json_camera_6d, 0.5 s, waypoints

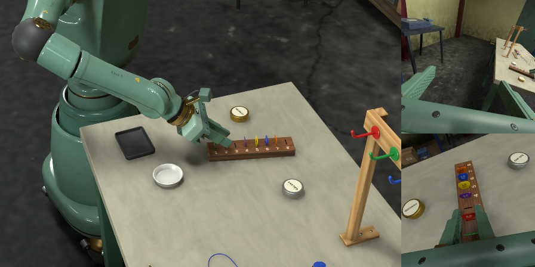R 58 10 1598, 77 43 48, 12 64 -76, 24. L 223 -637 2045, 56 65 -51, -82 38 -43, 110. Camera 1097, 1 -76 -65
{"right": {"position": [0.058, 0.010, 1.598], "rotation": [0.632, -0.638, -0.440, 0.118, 0.640, -0.759], "gripper": 0.024}, "left": {"position": [0.223, -0.637, 2.045], "rotation": [0.086, -0.662, -0.744, -0.822, 0.375, -0.429], "gripper": 0.110}}

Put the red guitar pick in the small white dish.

{"right": {"position": [0.035, -0.010, 1.565], "rotation": [0.665, -0.594, -0.453, 0.070, 0.653, -0.754], "gripper": 0.019}, "left": {"position": [0.223, -0.637, 2.045], "rotation": [0.086, -0.663, -0.744, -0.822, 0.376, -0.429], "gripper": 0.110}}
